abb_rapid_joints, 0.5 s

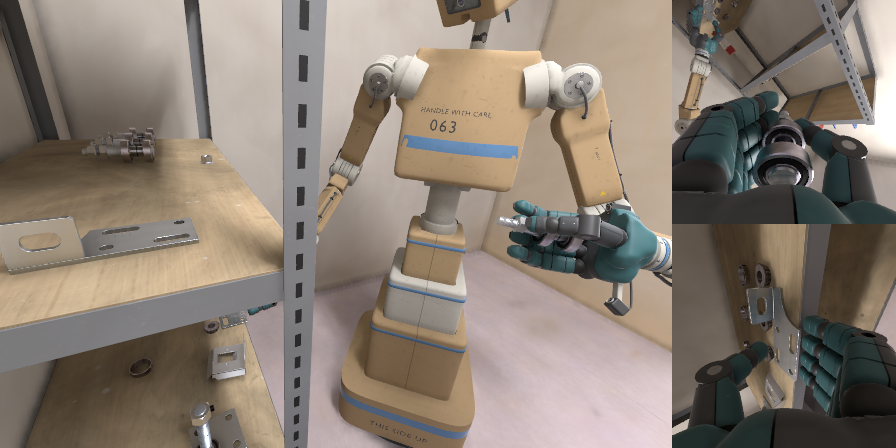R joints -21 20 84 -39 -29 -99, 349 -553 39, 60 -52 -61, -43 43 -79, 49, tips 0 -37 181, 43 37 183, 14 37 183, -14 37 183, -43 37 183. L joints 7 27 98 120 -77 156, 451 122 448, 11 -99 9, 81 14 57, 18, tips 0 26 178, 43 -18 184, 14 -18 184, -14 -18 184, -43 -18 184. Torso joints 515. Camera 1021 -76 648, -88 -25 -40, -30 95 7
T_ROB_R: MoveAbsJ [-20.8,19.9,83.6,-38.6,-28.9,-99.3], vmax, fine, tool0;
T_ROB_R: g_MoveTo 48.9;
T_ROB_R: Set_thumb [0.0,-37.2,180.5];
T_ROB_R: Set_index [42.7,37.4,183.1];
T_ROB_R: Set_middle [14.2,37.4,183.1];
T_ROB_R: Set_ring [-14.2,37.5,183.1];
T_ROB_R: Set_little [-42.7,37.5,183.1];
T_ROB_L: MoveAbsJ [7.0,27.4,97.7,120.4,-77.4,156.4], vmax, fine, tool0;
T_ROB_L: g_MoveTo 17.7;
T_ROB_L: Set_thumb [0.0,25.6,177.6];
T_ROB_L: Set_index [42.7,-17.8,183.7];
T_ROB_L: Set_middle [14.2,-17.9,183.8];
T_ROB_L: Set_ring [-14.2,-17.9,183.8];
T_ROB_L: Set_little [-42.7,-17.8,183.7];
Set_torso [514.9];

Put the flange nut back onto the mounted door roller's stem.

T_ROB_R: MoveAbsJ [-26.1,18.1,93.9,-35.9,-35.0,-102.0], vmax, fine, tool0;
T_ROB_R: g_MoveTo 52.5;
T_ROB_R: Set_thumb [0.0,-40.3,180.4];
T_ROB_R: Set_index [42.7,37.8,183.6];
T_ROB_R: Set_middle [14.2,37.6,183.2];
T_ROB_R: Set_ring [-14.2,38.1,183.1];
T_ROB_R: Set_little [-42.7,37.6,183.2];
T_ROB_L: MoveAbsJ [7.1,27.5,98.0,120.2,-77.3,156.8], vmax, fine, tool0;
T_ROB_L: g_MoveTo 2.7;
T_ROB_L: Set_thumb [0.0,16.8,174.8];
T_ROB_L: Set_index [42.7,-11.0,181.4];
T_ROB_L: Set_middle [14.2,-12.6,182.4];
T_ROB_L: Set_ring [-14.2,-12.6,182.4];
T_ROB_L: Set_little [-42.7,-11.0,181.3];
